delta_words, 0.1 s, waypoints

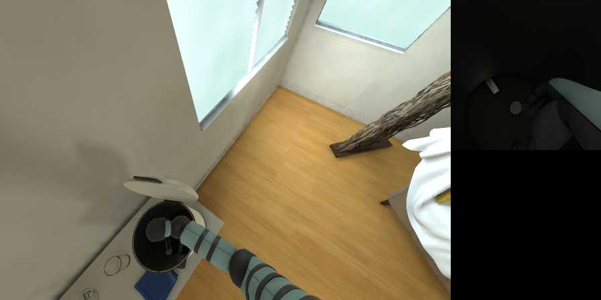R -231 839 -23, 49 86 14, -85 51 -17, 50, tips 15 14 124, 23 79 125, 5 80 126, -14 80 122, -35 80 109. Base. Camera 1839, 0 90 44, 100 0 0

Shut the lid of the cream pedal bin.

R left 1 up 43 away 1 tipaway 1 cw 17 tipleft 13 open 1t500500500i500500501m500500500r500498500l500500500 B500500500
